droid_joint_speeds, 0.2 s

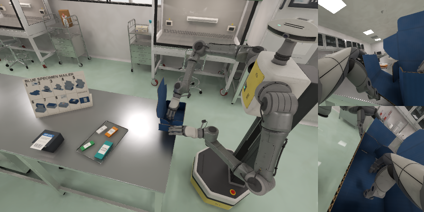R joints 80 38 -121 98 11 -3 68, 542 8 32, 1 5 -100, 18 98 5, 62, tips 12 8 134, 23 80 135, 7 92 135, -11 94 131. L joints -9 32 -44 113 -73 -58 122, 493 209 93, 80 -11 -59, -56 -49 -66, 98, tips 9 11 132, 25 -103 135, 7 -103 135, -12 -104 132. Torso joints 783. Base. Camera 427 873 894, 20 -72 -66, -96 -29 3

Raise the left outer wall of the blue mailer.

[0.00, 0.00, 0.00, 0.00, 0.00, 0.01, 0.00, 0.21, 0.000, 0.000, 0.000, 0.004, 0.026, -0.006, 0.000, 0.005, 0.000, 0.000, 0.000, 0.000, 0.15, 0.16, -0.16, 0.05, 0.01, 0.19, -0.50, 0.19, -0.002, -0.019, 0.003, 0.000, 0.015, -0.001, 0.000, 0.010, 0.000, 0.000, 0.014, 0.000, 0.000, 0.000, 0.000, 0.00]
